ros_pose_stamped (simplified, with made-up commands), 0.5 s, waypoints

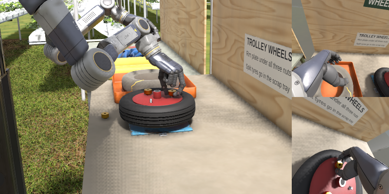R 496 -69 108, 0 0 -100, 86 -51 0, 19, tips 14 30 123, 24 65 125, 6 62 124, -10 42 56, -22 42 51. L 460 311 242, 23 -64 -73, -96 -27 -6, 65, tips 15 -7 124, 21 -87 125, 4 -87 126, -13 -87 122, -28 -89 109. Base. Camera 291 -1253 457, 9 95 -29, 99 -11 -3
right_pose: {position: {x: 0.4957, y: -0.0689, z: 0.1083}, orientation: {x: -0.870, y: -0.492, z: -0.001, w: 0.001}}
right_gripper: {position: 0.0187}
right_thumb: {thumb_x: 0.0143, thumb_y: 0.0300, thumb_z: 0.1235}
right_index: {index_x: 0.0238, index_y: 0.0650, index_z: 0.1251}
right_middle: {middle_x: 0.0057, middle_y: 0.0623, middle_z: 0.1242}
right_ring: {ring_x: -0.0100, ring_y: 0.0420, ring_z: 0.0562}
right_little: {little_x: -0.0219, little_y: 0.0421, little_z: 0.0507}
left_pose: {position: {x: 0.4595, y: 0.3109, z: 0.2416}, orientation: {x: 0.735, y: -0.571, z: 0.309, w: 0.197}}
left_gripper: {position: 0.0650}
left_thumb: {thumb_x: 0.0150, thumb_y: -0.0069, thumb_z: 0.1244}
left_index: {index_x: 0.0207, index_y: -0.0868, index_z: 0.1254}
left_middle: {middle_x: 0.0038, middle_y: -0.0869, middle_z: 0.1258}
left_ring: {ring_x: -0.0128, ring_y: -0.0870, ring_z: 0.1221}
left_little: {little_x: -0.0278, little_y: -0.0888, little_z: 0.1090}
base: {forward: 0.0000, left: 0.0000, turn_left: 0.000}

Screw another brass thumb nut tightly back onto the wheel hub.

right_pose: {position: {x: 0.4968, y: -0.0667, z: 0.1076}, orientation: {x: -0.920, y: -0.391, z: -0.002, w: 0.002}}
right_gripper: {position: 0.0305}
right_thumb: {thumb_x: 0.0150, thumb_y: 0.0228, thumb_z: 0.1236}
right_index: {index_x: 0.0234, index_y: 0.0717, index_z: 0.1252}
right_middle: {middle_x: 0.0061, middle_y: 0.0703, middle_z: 0.1245}
right_ring: {ring_x: -0.0099, ring_y: 0.0409, ring_z: 0.0587}
right_little: {little_x: -0.0220, little_y: 0.0411, little_z: 0.0527}
left_pose: {position: {x: 0.4599, y: 0.3113, z: 0.2413}, orientation: {x: 0.735, y: -0.571, z: 0.309, w: 0.197}}
left_gripper: {position: 0.0648}
left_thumb: {thumb_x: 0.0151, thumb_y: -0.0066, thumb_z: 0.1244}
left_index: {index_x: 0.0206, index_y: -0.0875, index_z: 0.1254}
left_middle: {middle_x: 0.0037, middle_y: -0.0875, middle_z: 0.1258}
left_ring: {ring_x: -0.0128, ring_y: -0.0868, ring_z: 0.1221}
base: {forward: 0.0000, left: 0.0001, turn_left: 0.000}
